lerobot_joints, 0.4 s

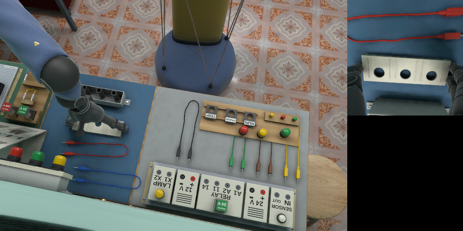R joints 109 50 -118 108 -74 8 -120, 728 -343 16, 0 0 -100, -7 -100 0, 152, tips 0 -99 173, 15 100 173, -15 100 173. Torso joints 572. Base. Camera 1008 -26 949, -34 -5 -94, -9 100 -2
{"j1.pos": 109.5, "j2.pos": 49.6, "j3.pos": -118.2, "j4.pos": 107.9, "j5.pos": -73.9, "j6.pos": 7.6, "j7.pos": -119.9, "grip.pos": 100, "thumb_x.pos": 0.0, "thumb_y.pos": -98.8, "thumb_z.pos": 173.1, "index_x.pos": 15.2, "index_y.pos": 100.3, "index_z.pos": 172.6, "middle_x.pos": -15.2, "middle_y.pos": 100.1, "middle_z.pos": 172.6, "t1.pos": 572.3, "forward.pos": 0.0, "left.pos": 0.0, "turn_left.pos": 0.0}

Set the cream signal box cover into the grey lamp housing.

{"j1.pos": 115.6, "j2.pos": 48.7, "j3.pos": -121.8, "j4.pos": 108.8, "j5.pos": -73.7, "j6.pos": 11.4, "j7.pos": -119.1, "grip.pos": 100, "thumb_x.pos": 0.0, "thumb_y.pos": -91.6, "thumb_z.pos": 176.5, "index_x.pos": 15.2, "index_y.pos": 94.3, "index_z.pos": 175.6, "middle_x.pos": -15.2, "middle_y.pos": 94.7, "middle_z.pos": 174.7, "t1.pos": 574.0, "forward.pos": 0.0, "left.pos": -0.1, "turn_left.pos": 0.0}
